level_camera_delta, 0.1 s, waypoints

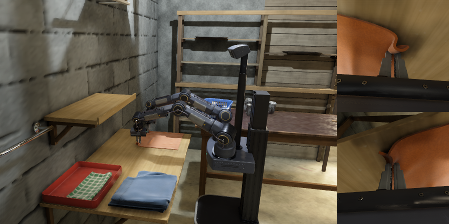R -162 753 2066, -12 95 -29, 93 1 -37, 4. L -204 753 1831, -2 95 31, -100 -1 -4, 5. Base. Camera 770, 1 27 96, 100 -2 0

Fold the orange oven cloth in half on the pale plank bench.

R510490500500500499498 L510490500499500500501 B500500500
